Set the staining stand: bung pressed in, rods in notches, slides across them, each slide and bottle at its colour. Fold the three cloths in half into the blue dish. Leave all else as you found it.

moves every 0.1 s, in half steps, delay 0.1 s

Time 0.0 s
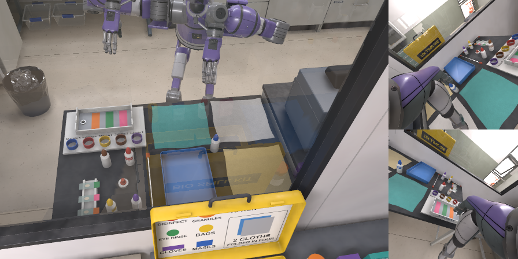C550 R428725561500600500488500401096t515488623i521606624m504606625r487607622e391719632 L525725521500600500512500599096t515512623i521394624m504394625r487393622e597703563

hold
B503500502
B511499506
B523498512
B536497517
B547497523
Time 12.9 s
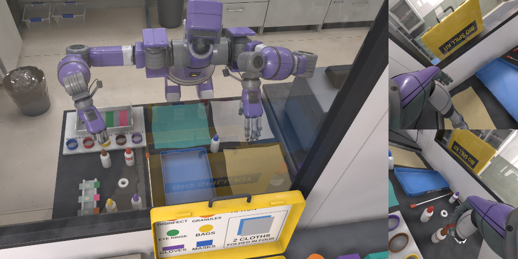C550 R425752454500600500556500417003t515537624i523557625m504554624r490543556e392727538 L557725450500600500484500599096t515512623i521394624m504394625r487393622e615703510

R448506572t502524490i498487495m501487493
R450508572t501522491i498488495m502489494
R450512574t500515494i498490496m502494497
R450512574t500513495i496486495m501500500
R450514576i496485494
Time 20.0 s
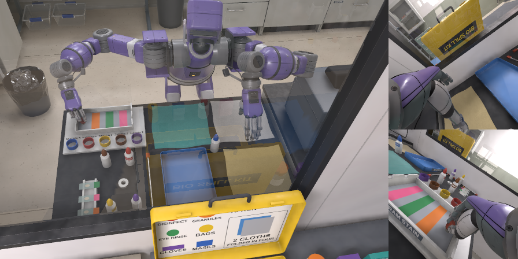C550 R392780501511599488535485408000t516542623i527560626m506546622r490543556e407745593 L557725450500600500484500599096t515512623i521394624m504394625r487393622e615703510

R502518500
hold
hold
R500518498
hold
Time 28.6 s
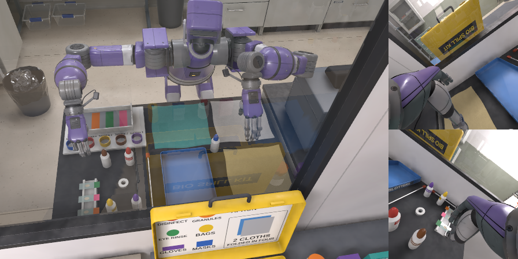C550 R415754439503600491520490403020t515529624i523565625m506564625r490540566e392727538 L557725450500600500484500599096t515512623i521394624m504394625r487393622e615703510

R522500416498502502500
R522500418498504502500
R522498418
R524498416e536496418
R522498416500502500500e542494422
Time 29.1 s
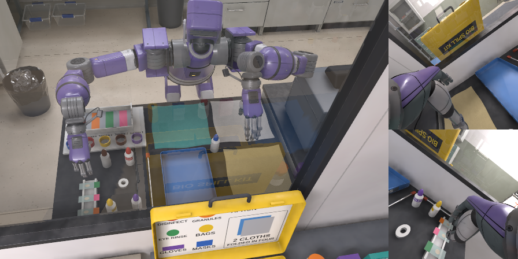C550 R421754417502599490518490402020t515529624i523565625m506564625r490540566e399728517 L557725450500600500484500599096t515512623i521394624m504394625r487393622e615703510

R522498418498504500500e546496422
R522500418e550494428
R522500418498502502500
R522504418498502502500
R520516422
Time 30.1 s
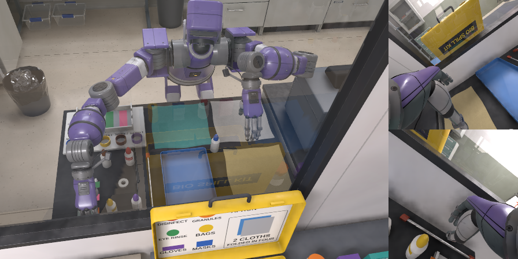C550 R431766382502599490516490402020t515529624i524565625m506564625r490540566e428729483 L557725450500600500484500599096t515512623i521394624m504394625r487393622e615703510

R498560498
R500546498
R500532498
R500518500
hold
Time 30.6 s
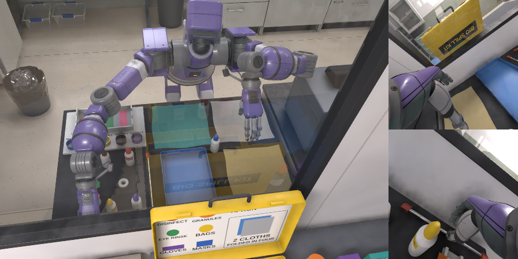C550 R431779381502599490516490402020t515529624i524565625m506564625r490540566e428736483 L557725450500600500484500599096t515512623i521394624m504394625r487393622e615703510

hold
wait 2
R500504500
R500506498
R500510498
R502510500
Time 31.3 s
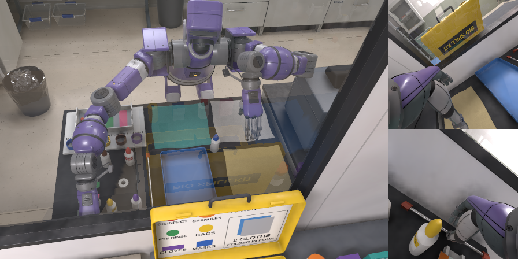C550 R431780381502599490516489402020t515529624i524565625m506564625r490540566e428736483 L557725450500600500484500599096t515512623i521394624m504394625r487393622e615703510

R500512500
R500512500
R500512500
R500512500
R500512500
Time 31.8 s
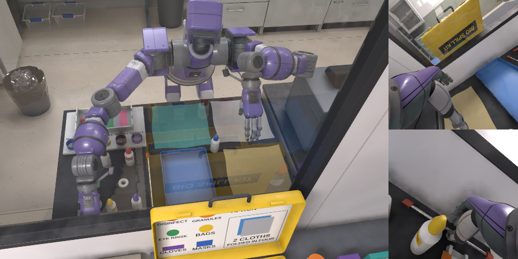C550 R431783381502599490516489402020t515529624i524565625m506564625r490540566e428738483 L557725450500600500484500599096t515512623i521394624m504394625r487393622e615703510

R502512500
R500512500500502500500
R500510500
R500508500
hold
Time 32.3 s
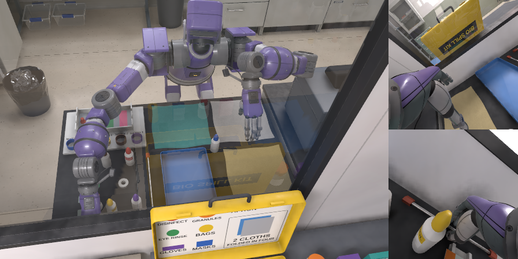C550 R431786381502599490515489402020t515529624i524565625m506564625r490540566e428739483 L557725450500600500484500599096t515512623i521394624m504394625r487393622e615703510

hold
Rt500501500i500498500m500499500
Rt500505500i500495500m500496500
Ri500495500
Rt500506500i500494500m500496500
Rt500505500i500494500m500496500
Rt500505500i500494500m500496501
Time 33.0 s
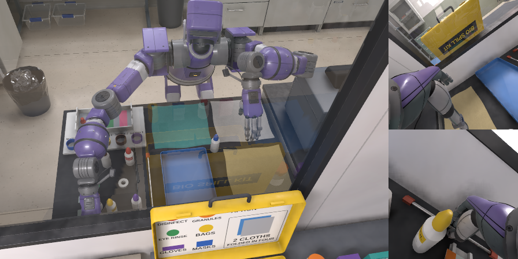C550 R431786381502599490515490402010t515534625i524559626m506560625r490540566e429739483 L557725450500600500484500599096t515512623i521394624m504394625r487393622e615703510

Rt500505500i500497500m500496501
Rt500500499i500499499m500495500
Rt501506498i499495498m500498498
Rt501512496i499493498m500496497r500501498
Rt502517494i498491497m499495496r500500497
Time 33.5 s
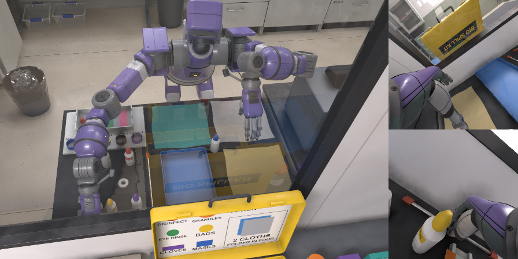C550 R431786381502599490515489402005t515536625i524556626m506556626r490540566e429739483 L557725450500600500484500599096t515512623i521394624m504394625r487393622e615703510

Rm499494497r500500497
Rr500500497
Rr500500497
Rr500500497
hold
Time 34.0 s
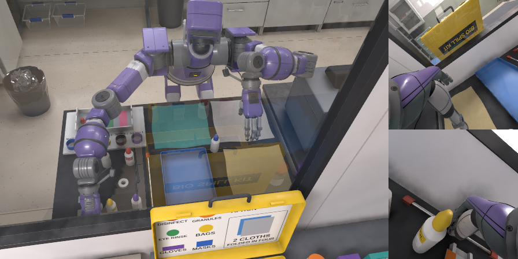C550 R431786381502599490515489402003t515538624i524555626m506556625r490540561e429739483 L557725450500600500484500599096t515512623i521394624m504394625r487393622e615703510

Rr500501497
hold
hold
R500498500t501514495r500501498
R500494500
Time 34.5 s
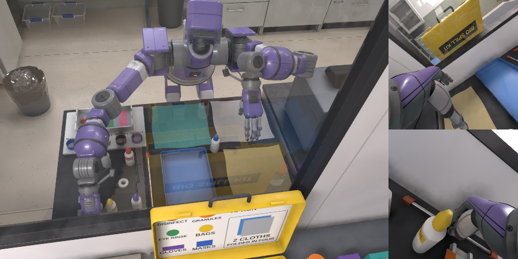C550 R431786381502599490515489402003t515538624i524555626m506556625r490541557e429739483 L557725450500600500484500599096t515512623i521394624m504394625r487393622e615703510

R500488500
R500482500r500501499e498484496
R500480500
R500482500
R500488500
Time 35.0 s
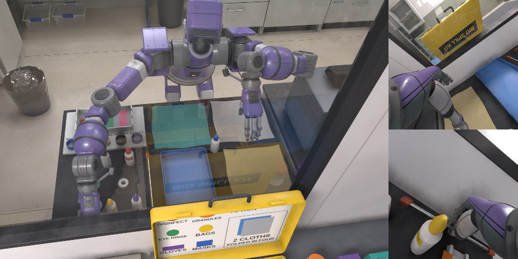C550 R431783381502599490515490402003t514538624i524555626m506556625r490543555e428737483 L557725450500600500484500599096t515512623i521394624m504394625r487393622e615703510

R500490498
R500494500
R502496500
hold
hold
R500494500
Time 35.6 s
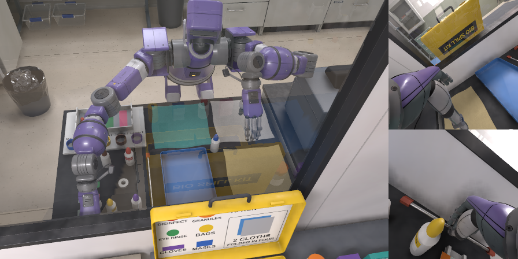C550 R431781381502599490515490402003t514538624i524555626m506556625r490543555e428736483 L557725450500600500484500599096t515512623i521394624m504394625r487393622e615703510

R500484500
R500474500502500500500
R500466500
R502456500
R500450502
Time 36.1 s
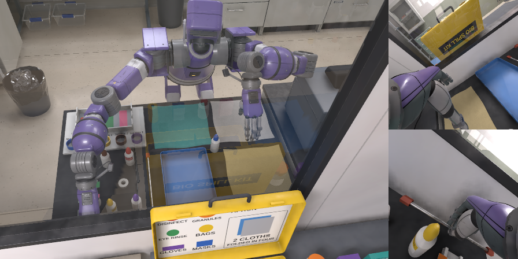C550 R431777381502600490515490402002t514538624i524555626m506556625r490543555e429734483 L557725450500600500484500599096t515512623i521394624m504394625r487393622e615703510

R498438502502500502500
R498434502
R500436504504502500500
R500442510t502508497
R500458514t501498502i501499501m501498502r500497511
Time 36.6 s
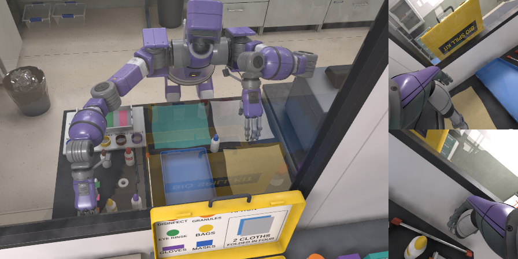C550 R431761382501600492515492401000t514544622i523551625m506553624r490543555e430727482 L557725450500600500484500599096t515512623i521394624m504394625r487393622e615703510

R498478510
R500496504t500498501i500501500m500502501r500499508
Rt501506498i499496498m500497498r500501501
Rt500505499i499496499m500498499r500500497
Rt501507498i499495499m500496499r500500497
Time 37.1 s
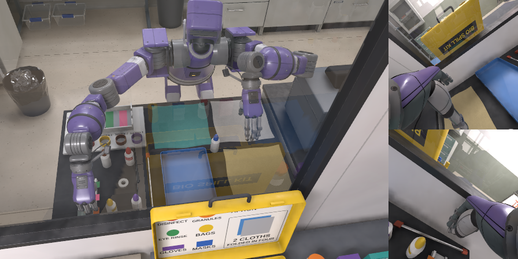C550 R431756383501600493514493401000t515542624i524551625m506552625r490540566e429725483 L557725450500600500484500599096t515512623i521394624m504394625r487393622e615703510

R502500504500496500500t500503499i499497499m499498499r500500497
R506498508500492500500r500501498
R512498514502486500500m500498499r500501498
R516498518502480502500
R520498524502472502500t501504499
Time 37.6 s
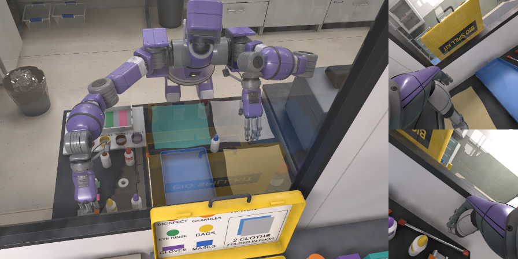C550 R432755385502600493520493402000t515542624i524550625m506551625r490541561e427725484 L557725450500600500484500599096t515512623i521394624m504394625r487393622e615703510

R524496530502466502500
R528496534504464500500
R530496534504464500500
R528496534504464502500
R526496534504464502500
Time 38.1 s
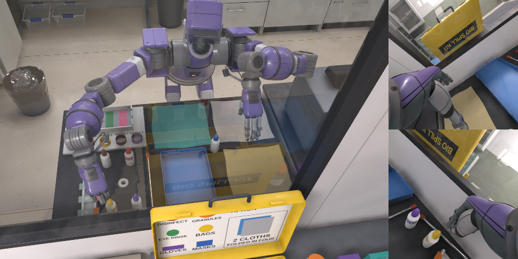C550 R439755393502600496547495412000t515542624i524550625m507551625r490541561e424726486 L557725450500600500484500599096t515512623i521394624m504394625r487393622e615703510

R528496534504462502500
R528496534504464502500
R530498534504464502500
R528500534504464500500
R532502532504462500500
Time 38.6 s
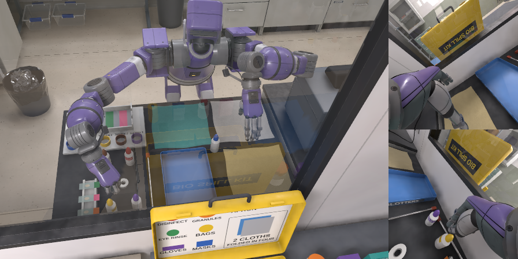C550 R446754402500600499573499431000t515542624i524550625m507551625r490541561e423727487 L557725450500600500484500599096t515512623i521394624m504394625r487393622e615703510

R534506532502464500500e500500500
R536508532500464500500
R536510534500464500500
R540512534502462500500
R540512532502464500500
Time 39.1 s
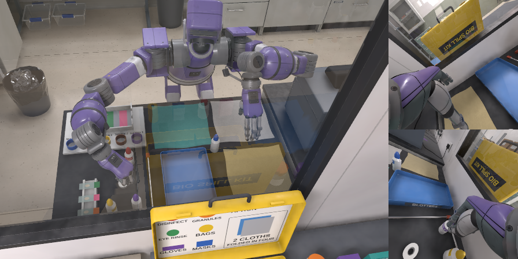C550 R455755410500600499591500459000t515542624i524550625m507551625r490541561e423728487 L557725450500600500484500599096t515512623i521394624m504394625r487393622e615703510

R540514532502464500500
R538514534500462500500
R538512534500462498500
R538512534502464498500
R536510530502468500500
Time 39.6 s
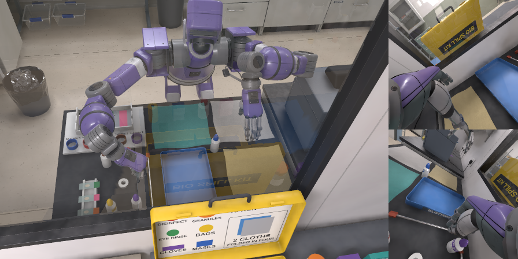C550 R465758419500600499600500491000t515542624i524550625m507551625r490541561e424731486 L557725450500600500484500599096t515512623i521394624m504394625r487393622e615703510

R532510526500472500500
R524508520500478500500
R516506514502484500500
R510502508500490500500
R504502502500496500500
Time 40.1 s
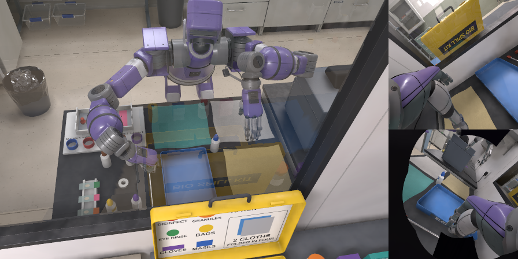C550 R472761425500600500599500514000t515542624i524550625m507551625r490541561e426733484 L557725450500600500484500599096t515512623i521394624m504394625r487393622e615703510

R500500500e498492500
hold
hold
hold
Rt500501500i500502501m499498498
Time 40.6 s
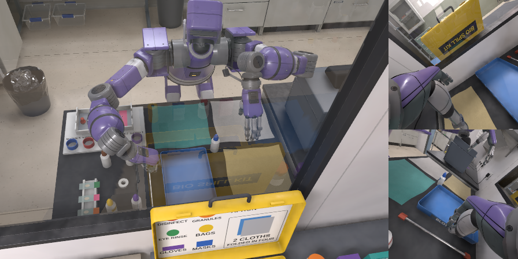C550 R472761426500600500599500516000t515542624i524550625m507551625r490541561e426732484 L557725450500600500484500599096t515512623i521394624m504394625r487393622e615703510

Rt500486503i502517504m499491489
Rt499468503i499536503m499486472r500500502
Rt498462501i493544498m499492459r500499504
Rt501462497i490536495m501501465r500499505
Rt501474495i493520495m501504482
Ri497511496m501502495
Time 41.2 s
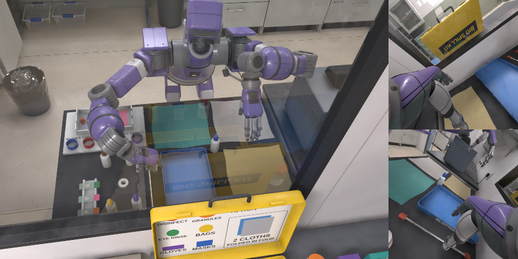C550 R472761426500600500599500516050t514503627i519595627m505540582r490540565e426732484 L557725450500600500484500599096t515512623i521394624m504394625r487393622e615703510

Rm501502497
hold
R500502500t500511501i499496500
R500506500t500515501i499490500
R500510500t500516496i500491500
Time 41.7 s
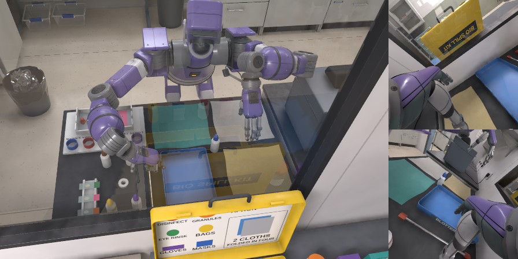C550 R472761426500600500599500516065t515491623i515599626m507544574r490540566e426732484 L557725450500600500484500599096t515512623i521394624m504394625r487393622e615703510

R500512500t500514488i500495497
R500516500t501512484i500493490
R500522500t501510488i501489482
R500524500t501511493i501490485
R500524500t501510498i501491492
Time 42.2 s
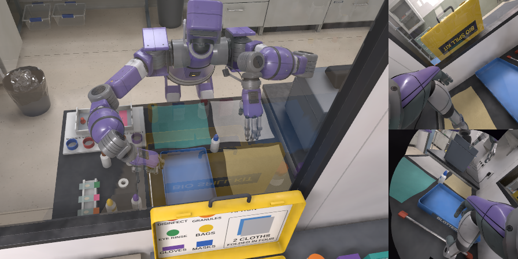C550 R472765426500600500599500516032t516515609i515581616m507544574r490540566e426734484 L557725450500600500484500599096t515512623i521394624m504394625r487393622e615703510

R500524500t501511499i501490498
R500524500t501508500i502488500
R500524500i501495500
R500524500i500495500
R500522500t499494499i500497499
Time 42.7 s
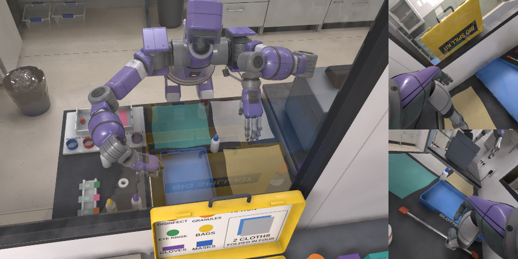C550 R472771426500600500599500516010t518530607i518566608m507544574r490540566e425737485 L557725450500600500484500599096t515512623i521394624m504394625r487393622e615703510

R500518500t499495500i500498500
R500516500t500501500
R500512500t500503499i500498499m500500499r500500499
R500506500t500501500i500499500m499500500r501500500
Rt500501500
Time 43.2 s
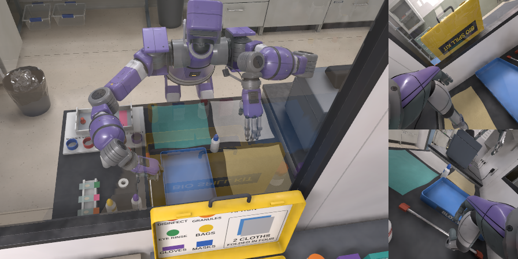C550 R472776426500600500599500516010t517529606i518564607m507544574r490540566e425739486 L557725450500600500484500599096t515512623i521394624m504394625r487393622e615703510

Rt501503499i501497499m500500499r500500499
Rt500501500i500499500m500500501r499500500
Rt500501500i499501500m500500501
Rt500500501i499502501m500500501r500500501
hold
hold
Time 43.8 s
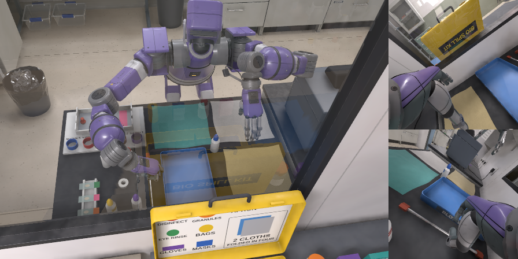C550 R472776426500600500599500516008t517531606i518563608m506543574r490540566e425739486 L557725450500600500484500599096t515512623i521394624m504394625r487393622e615703510

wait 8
R500506500
R500510500500500498500
R500516498500500496500
R500520498502500494500
R500522498502500494500
R500520498500500494500
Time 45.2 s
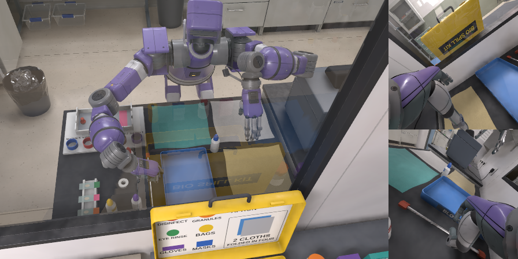C550 R472779425502600500599497516008t517531606i518563608m506543574r490540566e425741486 L557725450500600500484500599096t515512623i521394624m504394625r487393622e615703510

R500522498500500494500
R500522498
R500522498500500498500
R500522500
R500520500
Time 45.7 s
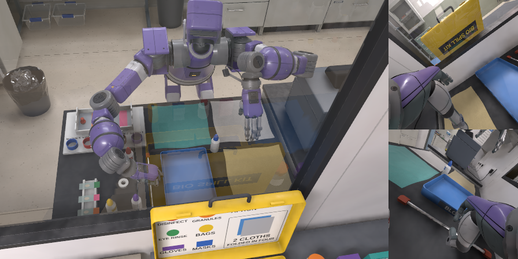C550 R473784425506600501599493516008t517531606i518563608m506543574r490540566e426744486 L557725450500600500484500599096t515512623i521394624m504394625r487393622e615703510

R500520500
R500518500e500500500
R500514500
hold
hold
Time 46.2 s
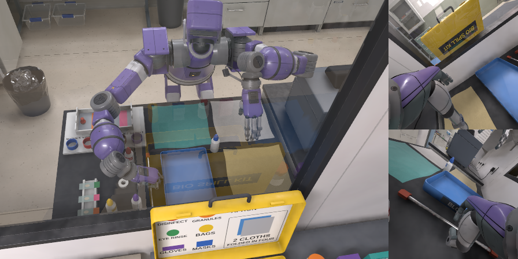C550 R473789425507600501599493516008t517531606i518563608m506543574r490540566e426745486 L557725450500600500484500599096t515512623i521394624m504394625r487393622e615703510

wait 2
R500502500
hold
R500504500
hold
R500504500
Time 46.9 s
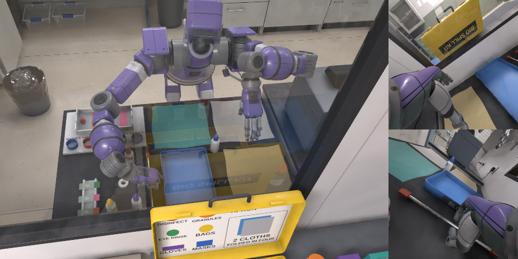C550 R473790425507600501599493516008t518531606i518563608m506543574r490540566e426745486 L557725450500600500484500599096t515512623i521394624m504394625r487393622e615703510

hold
R500504500
hold
hold
hold
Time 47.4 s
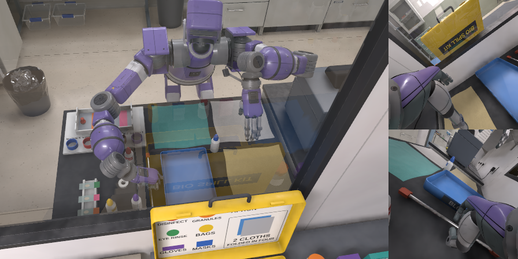C550 R472790425507600501598493516008t517531606i518563608m506543574r490540566e426746487 L557725450500600500484500599096t515512623i521394624m504394625r487393622e615703510

hold
R498502500
hold
R496502500500500500500
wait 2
R500500500
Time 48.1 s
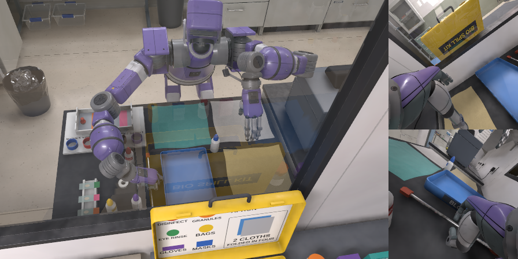C550 R472791425507600501598493516008t518531606i518563608m506543574r490540566e426746487 L557725450500600500484500599096t515512623i521394624m504394625r487393622e615703510

R500502500
hold
R500504500
hold
hold
R500502500
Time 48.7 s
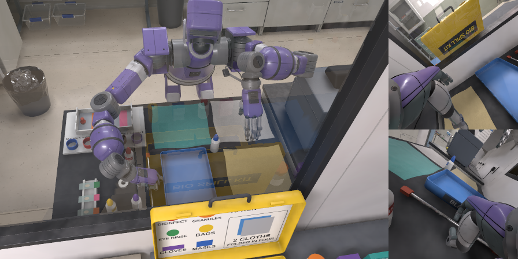C550 R472791425507600501598493516008t517531606i518563608m506543574r490540566e426746487 L557725450500600500484500599096t515512623i521394624m504394625r487393622e615703510

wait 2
Rt500505500i501495500
hold
R502502498i501495500
Ri500500499
R500502500
Rt500502500
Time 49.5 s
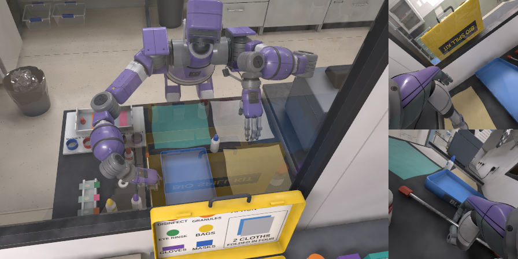C550 R472791425507600501598493516001t518535606i519559607m506543574r490540566e426746487 L557725450500600500484500599096t515512623i521394624m504394625r487393622e615703510

R500502500
Rt500502501i500501501
Rt500503501
Rt500503500
Rt500502500
